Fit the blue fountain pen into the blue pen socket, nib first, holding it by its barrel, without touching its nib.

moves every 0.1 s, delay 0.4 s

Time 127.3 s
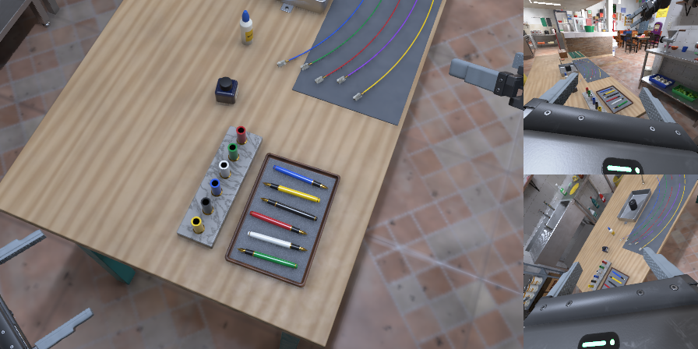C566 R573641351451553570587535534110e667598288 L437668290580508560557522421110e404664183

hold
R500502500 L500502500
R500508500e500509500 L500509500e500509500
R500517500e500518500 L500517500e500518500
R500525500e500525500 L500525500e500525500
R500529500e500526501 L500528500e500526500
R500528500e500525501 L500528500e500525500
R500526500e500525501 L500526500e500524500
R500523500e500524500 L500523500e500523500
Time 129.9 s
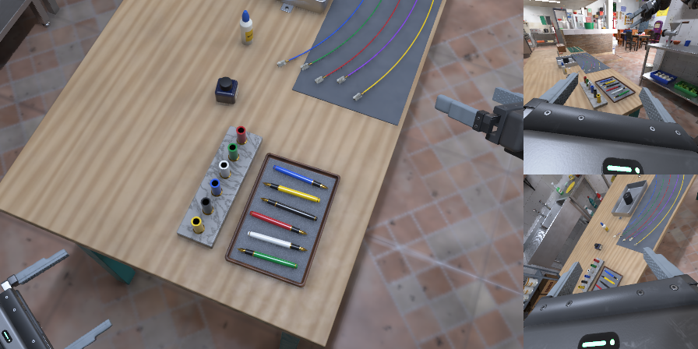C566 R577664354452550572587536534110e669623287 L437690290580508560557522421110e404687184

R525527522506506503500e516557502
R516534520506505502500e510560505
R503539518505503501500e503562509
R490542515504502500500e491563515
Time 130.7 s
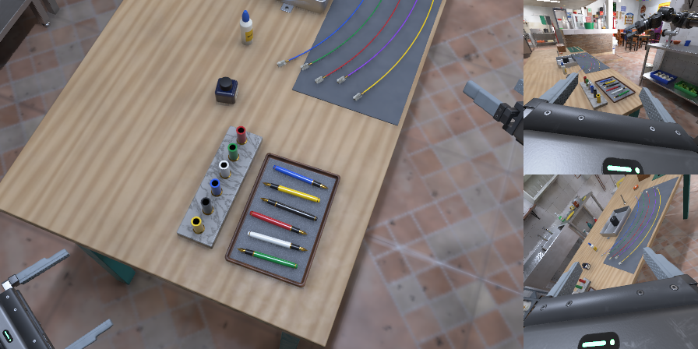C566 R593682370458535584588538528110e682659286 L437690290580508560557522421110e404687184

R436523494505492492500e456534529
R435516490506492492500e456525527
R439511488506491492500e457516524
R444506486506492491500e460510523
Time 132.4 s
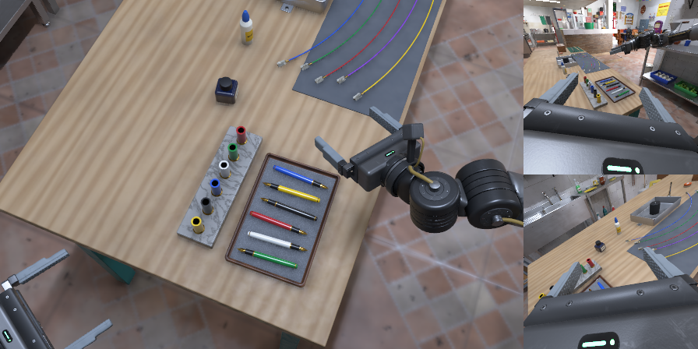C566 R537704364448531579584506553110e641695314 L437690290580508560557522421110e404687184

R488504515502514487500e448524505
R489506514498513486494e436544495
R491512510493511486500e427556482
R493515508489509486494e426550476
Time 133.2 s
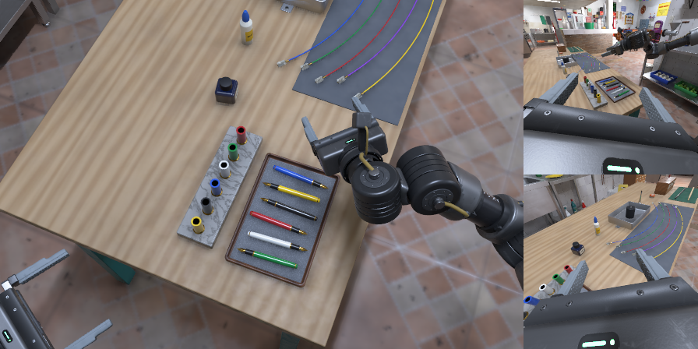C566 R530707373478540589593481531081e612710315 L437691290580508560557522421110e404687183

R489520496484496488500
R490519496484494489494
R489518494484493490500
R489518493484492491494
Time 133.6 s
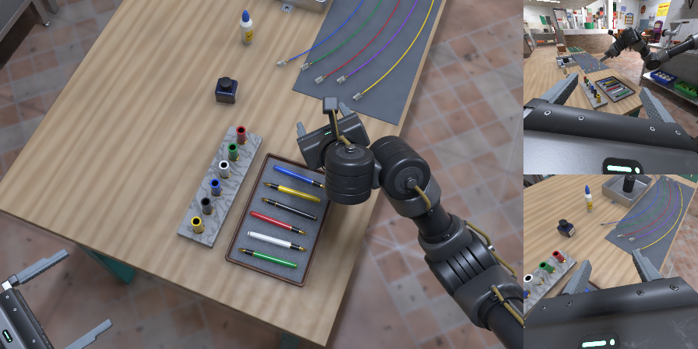C566 R527715374491562578590471533068e586722305 L437691290580508560557522421110e404687184

R488517492485490492500
R488516492485489492493
R488515492485488493500
R488514491486488493494
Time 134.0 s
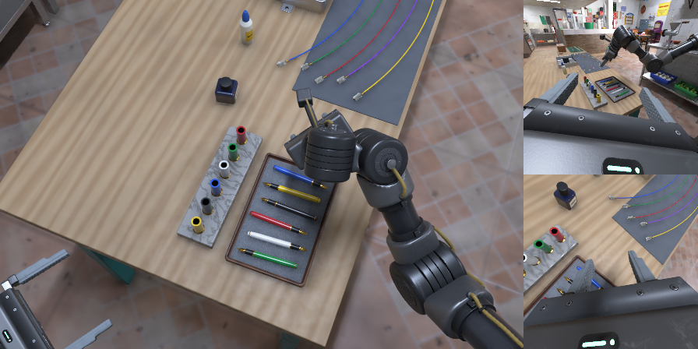C566 R522723372495578562581467548056e570720300 L437690290580508560557522421110e404687184

R488514490487487494500
R489514490487486494500
R489513490487485495500
R489512490488486495500
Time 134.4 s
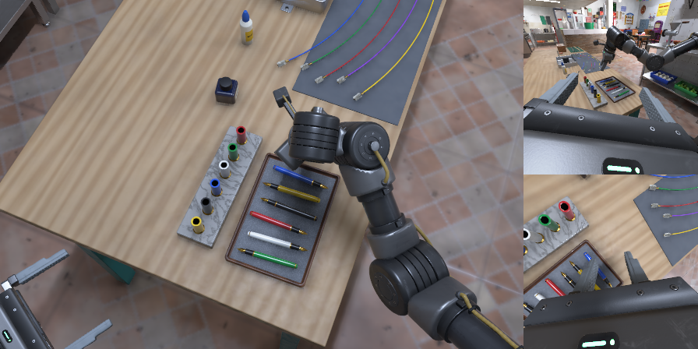C566 R517729369496590543569472567043e560715299 L437691290580508560557522421110e404687183

R491510492490488497500
R493507494492490498500e497483508
R496504495495493499500e499486508
R497501497497496499500
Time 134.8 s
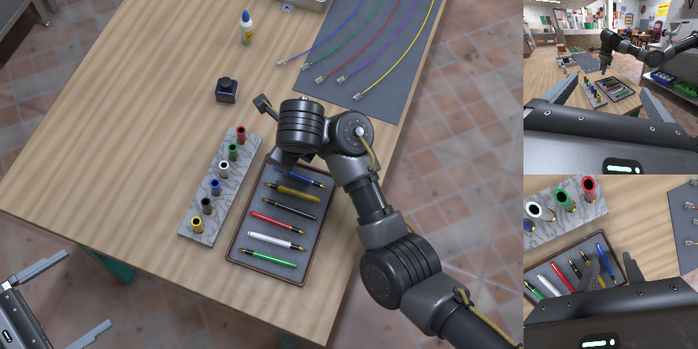C566 R513735365497597525552480583042e555708300 L437691290580508560557522421110e404687183

hold
hold
hold
hold
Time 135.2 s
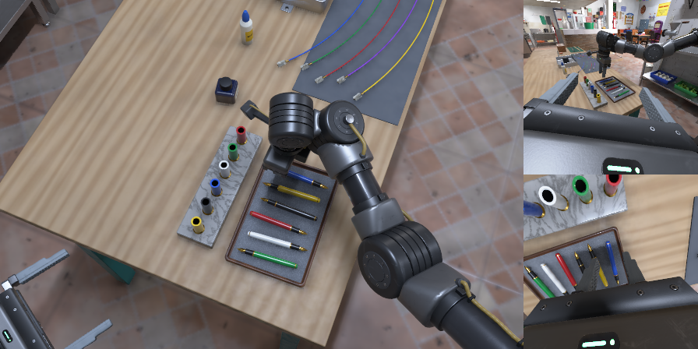C566 R510738363497599515540487591042e554702303 L437691290580508560557522421110e404687184

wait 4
R508505498496501495483
R515510495491501491500e506483512
R519514494489501488500e508475516
R519516494489501488500e509472517
R519518494488501488500e508474514
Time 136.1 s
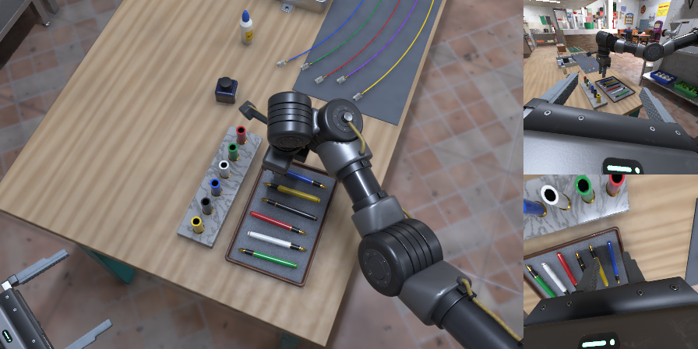C566 R510738363497599514540488591042e554701303 L437691290580508560557522421110e404687184

R519518495489502489500e505478510
R513515497493501493500e501486505
R505512498e500493502
R500508500500500500500e500496501
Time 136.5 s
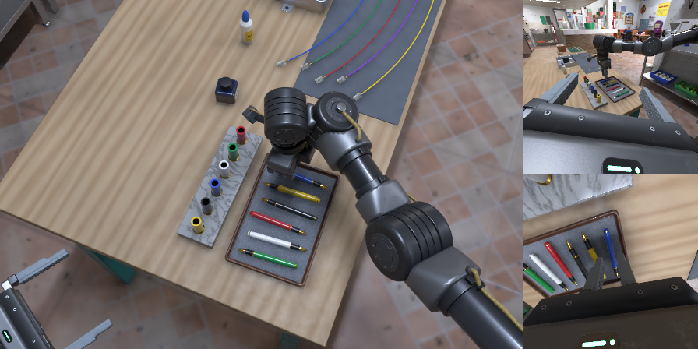C566 R516743360512599501540495592025e556692309 L437691290580508560557522421110e404687184

R500506500e500497501
R500504501
hold
hold
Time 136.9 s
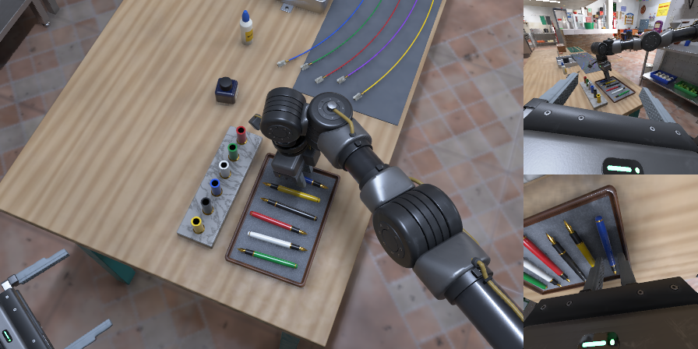C566 R521749359522597490541500591025e558686311 L437690290580508560557522421110e404687183

hold
R500500499500500500475
hold
hold
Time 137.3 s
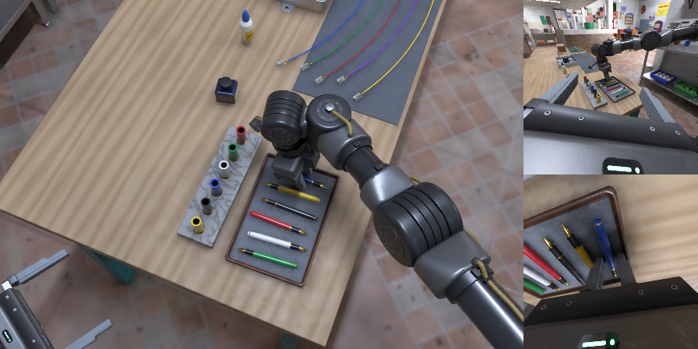C566 R522751359522597490541500591025e557685311 L437691290580508560557522421110e404687184

R500500500
hold
hold
hold
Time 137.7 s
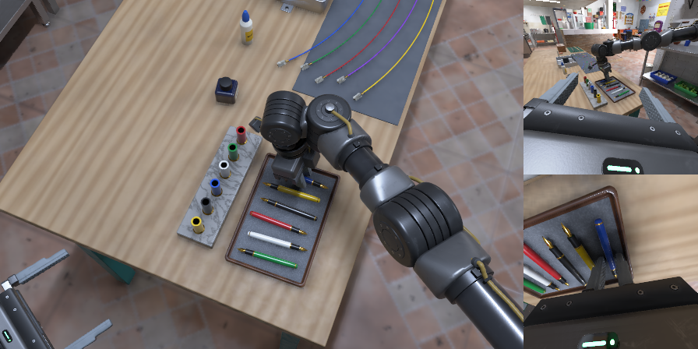C566 R521751359522597490541500591013e557685311 L437691290580508560557522421110e404687184

hold
R500492500
R499484501501500501500
R495476506504501503500
R491474510507502505500
R486473512511504508500
R484475511514505511500e502491503
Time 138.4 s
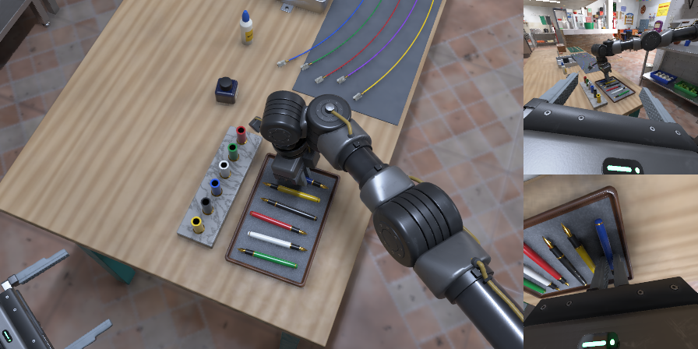C566 R521751359522597490541500591011e557685312 L437691290580508560557522421110e404687184

R483478508514505512500
R481478506514504513500e497511496
R478480503514504513500e488538483
R479482501514505513500e481549473
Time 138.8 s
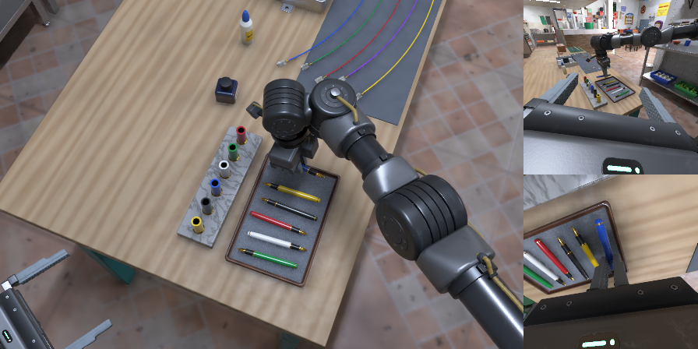C566 R518741362515599499544494590011e558681313 L437690290580508560557522421110e404687184

R482485498513506513500e480547470
R482485496514506513500e485541472
R481487492514505514500e492539474
R481488489513505514500e499538477
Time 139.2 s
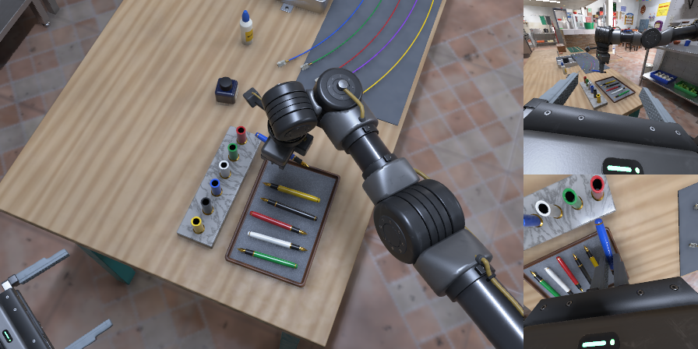C566 R510731365498598519551485585011e556686311 L437690290580508560557522421110e404687184

R482490487512504515500e507538480
R483491485512503515500e514538485
R486494486511502513500e519533489
R491497488508502510500e519525494
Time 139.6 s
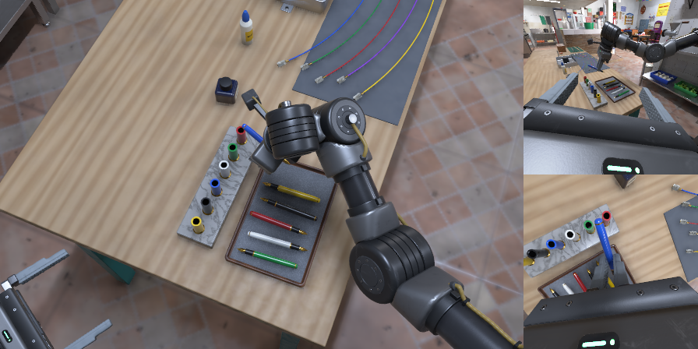C566 R502725364483591538561480577011e550703300 L437691290580508560557522421110e404687184

R495499492505501507500
R497500495503500504500
R498500498501500502500
R500500499
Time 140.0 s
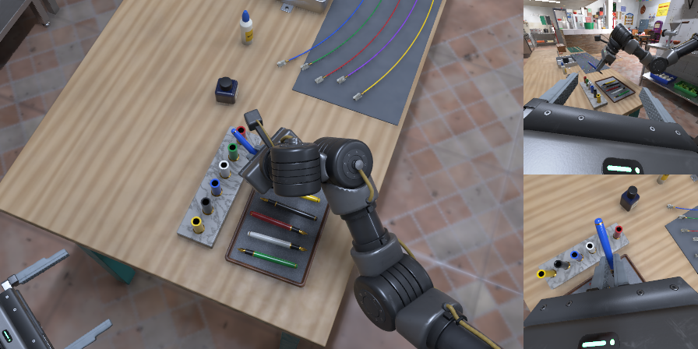C566 R496722359469579553569480570011e554717293 L437691290580508560557522421110e404687184

hold
hold
hold
hold
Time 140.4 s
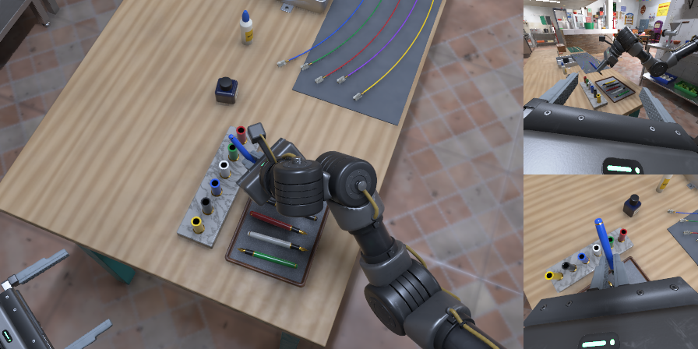C566 R494721356464573558571481568011e559721292 L437690290580508560557522421110e404687184

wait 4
R489498499502500503500
R477496498505501507500
R469495497507501512500
R467495496509501515500
R470496495510501517500
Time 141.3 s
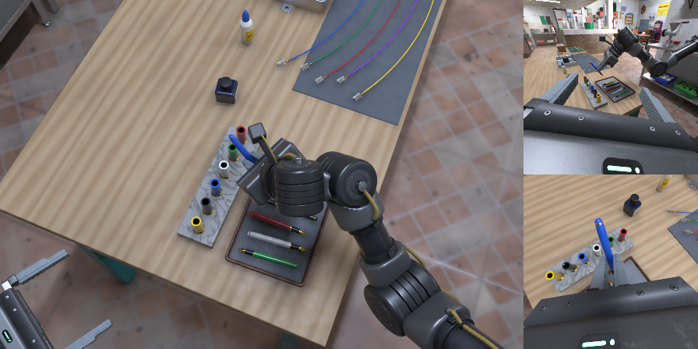C566 R494721356464573557571482568011e559722292 L437691290580508560557522421110e404687184

R477497494510501517500
R484498493510500517500
R490499493511500517500e527476522
R496502494511501517500
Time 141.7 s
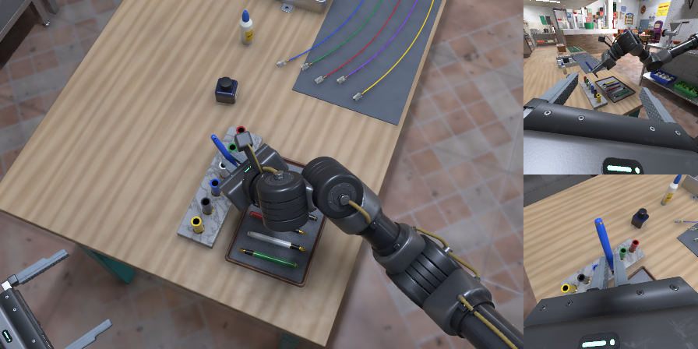C566 R483719355456563565575485565011e570717303 L437691290580508560557522421110e404687184

R501504495510501516500
R503506498507501511500
R502508499504500506500
R500509500
